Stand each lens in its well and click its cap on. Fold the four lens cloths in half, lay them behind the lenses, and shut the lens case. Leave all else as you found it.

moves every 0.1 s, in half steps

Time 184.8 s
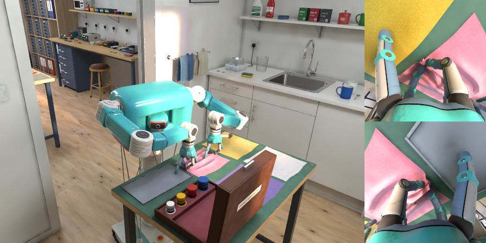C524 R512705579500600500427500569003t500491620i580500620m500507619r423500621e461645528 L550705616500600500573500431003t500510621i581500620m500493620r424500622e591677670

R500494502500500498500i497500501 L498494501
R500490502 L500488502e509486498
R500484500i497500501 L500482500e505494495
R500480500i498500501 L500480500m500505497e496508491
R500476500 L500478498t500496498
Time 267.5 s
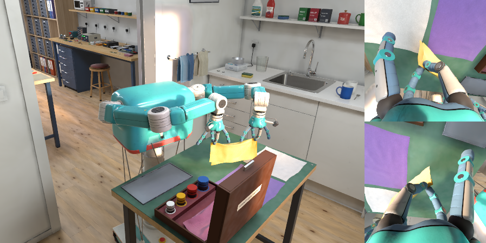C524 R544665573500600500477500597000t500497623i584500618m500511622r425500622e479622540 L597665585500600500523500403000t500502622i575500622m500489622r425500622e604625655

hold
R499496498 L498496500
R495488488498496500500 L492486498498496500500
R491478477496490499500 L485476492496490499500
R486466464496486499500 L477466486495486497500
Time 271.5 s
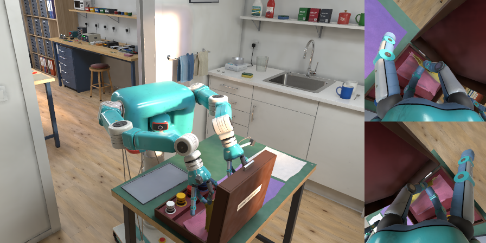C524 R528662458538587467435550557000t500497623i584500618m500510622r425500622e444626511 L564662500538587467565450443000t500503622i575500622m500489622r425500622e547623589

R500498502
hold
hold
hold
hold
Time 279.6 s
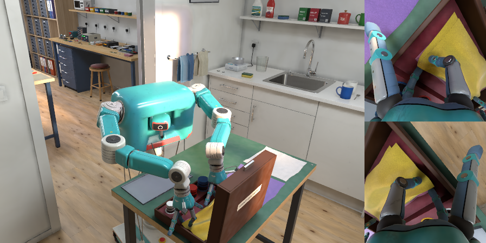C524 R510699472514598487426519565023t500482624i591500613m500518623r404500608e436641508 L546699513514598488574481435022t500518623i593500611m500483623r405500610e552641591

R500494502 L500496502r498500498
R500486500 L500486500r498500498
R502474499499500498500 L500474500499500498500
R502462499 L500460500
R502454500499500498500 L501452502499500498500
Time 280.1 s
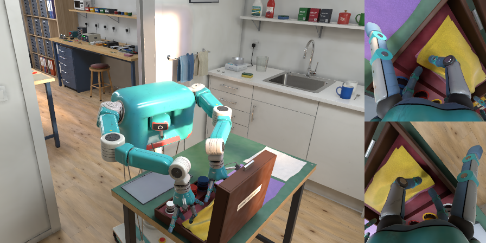C524 R511693472515598487426520564023t500482624i591500613m500518623r404500608e435639508 L546693513515598487574480435022t500518623i593500611m500483623r405500610e553639591

R500448502 L501448502
R497448503 L499448504
R495448503 L499448506
R497452505 L500450508
R498454510 L501454515
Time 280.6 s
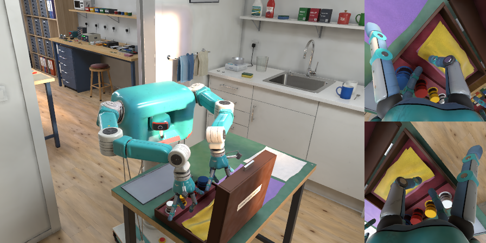C524 R510680473516598487426521564023t500482624i591500613m500518623r404500608e434632507 L546680514516598486574479435022t500518623i593500611m500483623r405500610e555632591

R499456514 L502456519
R501458521501500502500 L504460526501500502500
R503460530503500505500 L507462532503500505500
R506464536503500505500 L509462539503500505500
R507466539503500503500 L508466543503500503500
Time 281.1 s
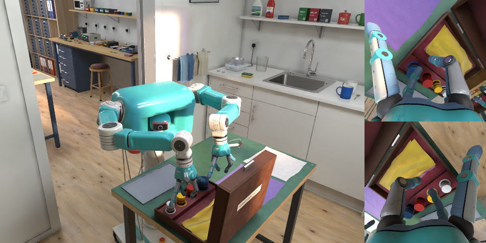C524 R511670480513598488426517565023t500482624i591500613m500518623r404500608e435627508 L548670522513598488574482435022t500518623i593500611m500483623r405500610e564626596

R506474534503500503500 L506474536503500503500
R502482525 L506482526
R501490513 L503490515
R499494504
hold
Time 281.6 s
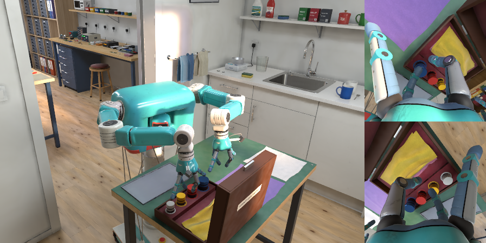C524 R512667484512599489426516565023t500482624i591500613m500518623r404500608e435625508 L549667527512599489574484435022t500518623i593500611m500483623r405500610e569625599

L500498500
hold
hold
hold
R499498514501500502500t500492499m500508500 L505498515501500502500t500495500m500505500r498500498
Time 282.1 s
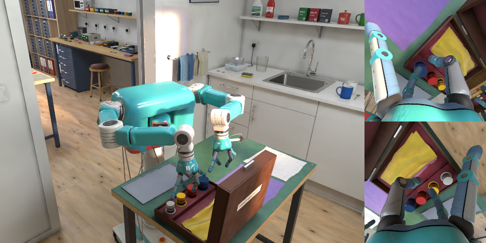C524 R512667484512599490426516565023t500482624i591500613m500518623r404500608e436625508 L549667527512599489574484435022t500518623i593500611m500483623r405500610e569625599

R499498529t500487499m500513500 L513500534503500503500
R502496544501500502500t500488500 L519506550503500503500t500495500m500505500
R501496549503500503500 L522510556503500505500t500495500m500505500r498500498
R500496553503500503500 L523514559505500505500t500495500m500505500e548524540
R500496553503500503500 L524516557505500505500t500495500m500505500
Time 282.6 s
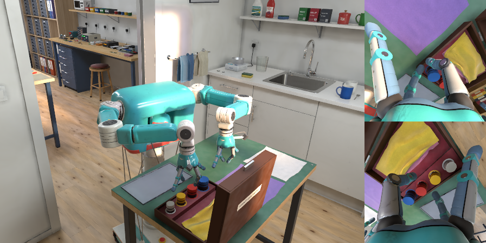C524 R512667496509599492425512565048t500469623i591500613m500530623r404500608e435624508 L555671541508599493575490434007t500510623i593500611m500490624r406500611e581628608

R500496551503500505500 L522520553505500505500t500495500m500506500
R500496551505500505500 L521522550505500505500t500495500m500506500
R500498551 L520524548t500495500m500506500
R499496549503500503500 L520526546503500505500t500497498i503500497m500506497r498500498
R499498549505500505500 L520530544503500505500t500492496i501500499m500512493r501500500
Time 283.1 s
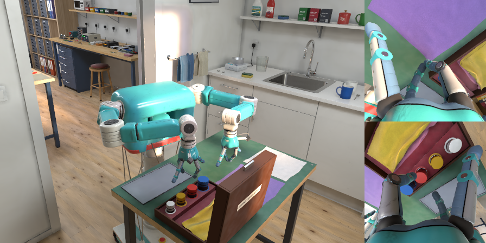C524 R512667510505600496425507566049t500469623i591500613m500531623r404500608e437624509 L561678554503600496575495434000t500505623i593500612m500495624r406500611e590634619

R501500548505500505500 L522534544505500503500t500495498i499500501m500507496r502500501
R499502547505500505500 L523542542505500503500t500495498m500507497r501500501
R497502547505500505500 L520548538503500505500
R497504547 L517552531r499500499
R500506543501500502500 L514554526501500502500t500497498m500506497r499500499
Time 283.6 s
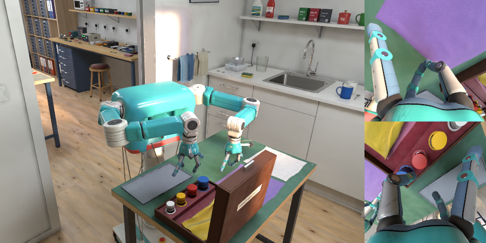C524 R512669523501600499425501566049t500469623i591500613m500531623r404500608e440624510 L567691564500600499575499434000t500504624i592500613m500495624r409500613e596641629

R501506541 L507554516r499500499
R501506537502500500500 L503552507r500500499
R501504529 L500542502m500506496r501500501
R501504521 L498530500r502500502
L498514501r502500502
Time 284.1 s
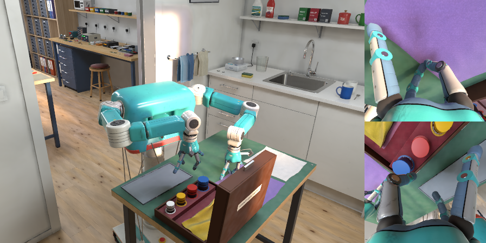C524 R513671530500600500425500566049t500469623i591500613m500531623r404500608e442625510 L567703565500600500575500434000t500505623i592500613m500495624r410500614e597647631

R499498504 Lr501500500
Li499500500r499500499
Lt500497498
L500498500r502500501
Li496500503
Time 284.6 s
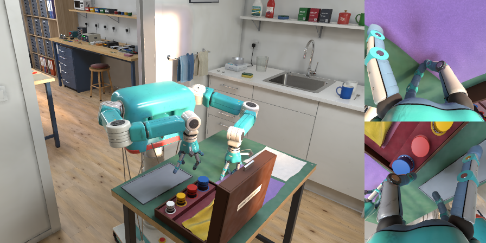C524 R512671530500600500425500566049t500469623i591500613m500531623r404500608e442625510 L567704565500600500575500434000t500505623i590500613m500495624r410500614e597648631

L500500502t500497498i497500503m500505497r503500502
L498502501r502500501
L498504501i498500501
L500504502i502500498
Lt500494496i502500498m500510494
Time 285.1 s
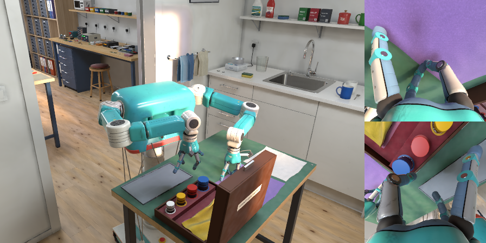C524 R512671530500600500425500566049t500469623i591500613m500531623r404500608e442625510 L567705565500600500575500434000t500505623i588500615m500496623r414500616e596648631

L500504500t500492496i497500502m500512493r503500502
Li494500504r504500503
Lt500492496r505500503
Li494500503r506500503
Lt500491496i495500503m500513493r506500503
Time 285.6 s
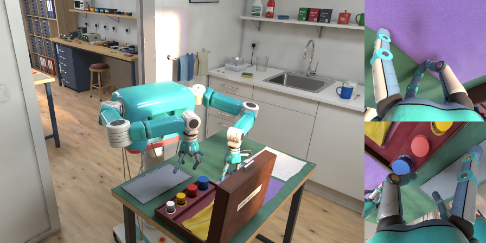C524 R512671530500600500425500566049t500469623i591500613m500531623r404500608e442625510 L567705565500600500575500434000t500504623i582500619m500496623r420500619e596648631

Li495500503r505500503
L500502502i495500502r504500502
L497502503i497500501
L492502508
L487502511i499500501
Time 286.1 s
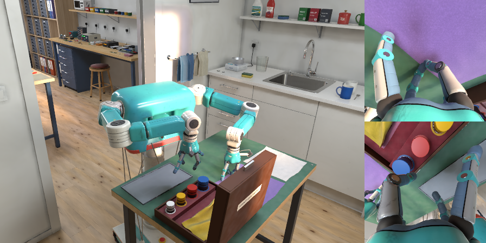C524 R513671530500600500425500566049t500469623i591500613m500531623r404500608e442625510 L567704566500600499575500434000t500504624i577500621m500496623r425500622e597648632

L484502515
L481502518
L479502520i499500500
L478504522
L478502522
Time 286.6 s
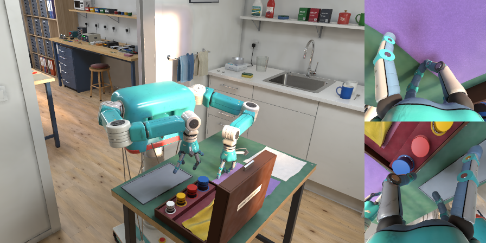C524 R512671530500600500425500566049t500469623i591500613m500531623r404500608e442625510 L562704570500600499575499434000t500504624i575500622m500496623r425500622e597649633

L476502523
L476502523
L478502522
L484502517
L489502512
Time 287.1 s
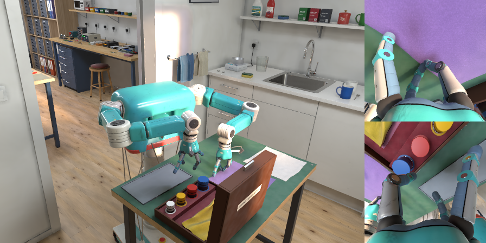C524 R512671530500600500425500566049t500469623i591500613m500531623r404500608e442625510 L558704574500600499575499434000t500504624i575500622m500496623r425500622e597649634

hold
hold
hold
L494502507
L489502512
L481502518
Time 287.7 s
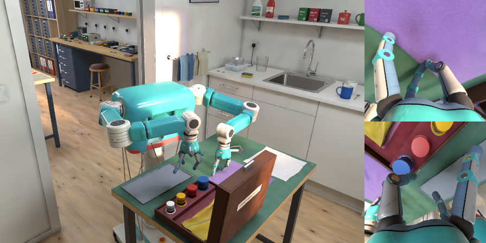C524 R512671530500600500425500566049t500469623i591500613m500531623r404500608e442625510 L557704575500600499575499434000t500504624i575500622m500496623r425500622e598649634

L476502523
L473502528
L470502532
L465502533
L463502534
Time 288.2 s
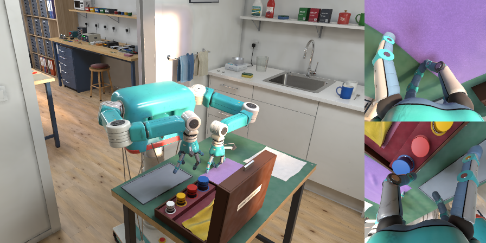C524 R512671530500600500425500566049t500469623i591500613m500531623r404500608e442625510 L549704582500600499575499434000t500504624i575500622m500496623r425500622e598650635

L463502534
L463500536
L463500536
L463502534
L465502535
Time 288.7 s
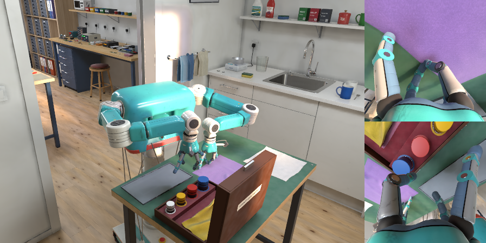C524 R512671530500600500425500566049t500469623i591500613m500531623r404500608e442625510 L540705590500600499575499434000t500504624i575500622m500496623r425500622e597652634

L465502535
L468500531
L470500530
L476502525
L479500520
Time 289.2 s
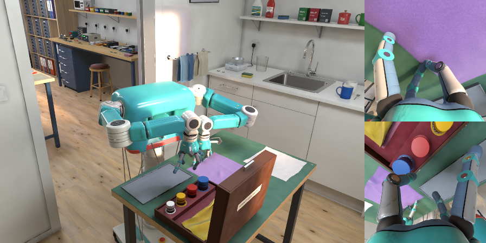C524 R512671530500600500425500566049t500469623i591500613m500531623r404500608e442625510 L533705596500600499575499434000t500504624i575500622m500496623r425500622e595655632

L484500517
L489502512
L492500508
hold
hold
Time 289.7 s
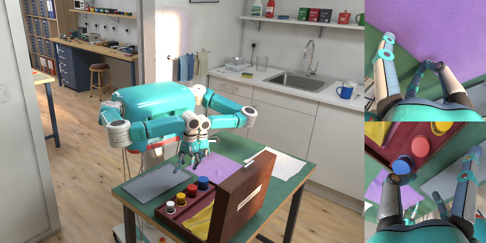C524 R512671530500600500425500566049t500469623i591500613m500531623r404500608e442625510 L531705598500600500575500434000t500504624i575500622m500496623r425500622e595656631

hold
R503498507 L499486504
R505498514 L499468504502500500500
R509500521 L506454501
R513502524 L510454500
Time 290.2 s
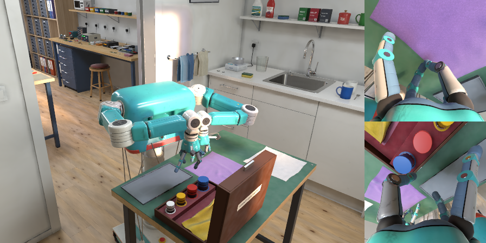C524 R514671533500600500425500566049t500469623i591500613m500531623r404500608e444625511 L531698599500600500575500434000t500504624i575500622m500496624r425500622e595652631

R510500517 L506470501
L501488502t500493496i501500500m500511494r499500499
R498498501 Li503500499r497500499
Li503500498r496500498
Lt500497498i504500498m500506497r495500498
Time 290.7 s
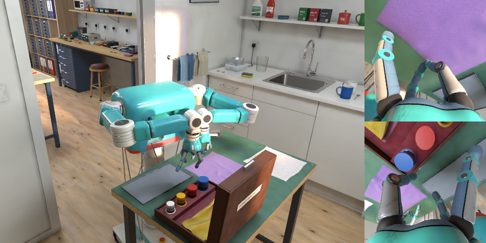C524 R515672535500600500425500566049t500469623i591500613m500531623r404500608e446625512 L532696599500600500575500434000t500504624i578500621m500495624r422500621e596650631

R504500509 L510490502t500499499i505500497m500503498r495500497
R513506524 L530472505t500510500i509500495m500492500r491500495
R522512536 L550462508t500518500i511500493m500478500r489500493
R525514541 L562464508t500527501i511500493m500475500r489500492
R527516541 L564472507t500519499i510500493m500478499r490500492
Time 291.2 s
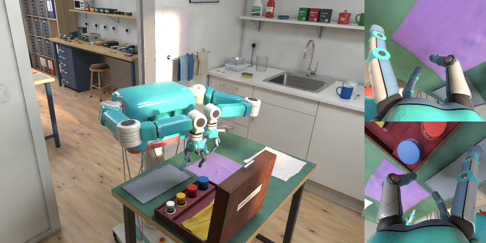C524 R520675542500600500425500566049t500469623i591500613m500531623r404500608e451627514 L544689600500600500575500434035t500526625i591500613m500477624r410500613e601644641

R527518543 L560482506i507500494
R527520543 L558490506m500495500r496500497
R529522544 L558494506m500498500
R530524546 L559494504i502500498
R532526547 L561494504i502500498
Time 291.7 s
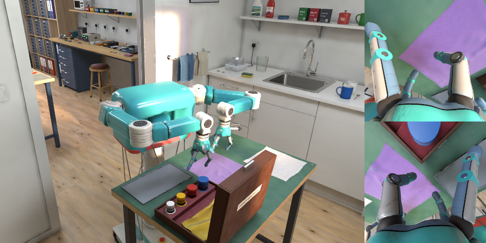C524 R528682554500600500425500566049t500469623i591500613m500531623r404500608e462630521 L560687601500600501575501434049t500531623i593500611m500469623r404500609e604639656

R529524544 L557496503i502500498
R523518534 L542498504
R513510522 L526498502i502500498
R504504509 Li504500496
hold
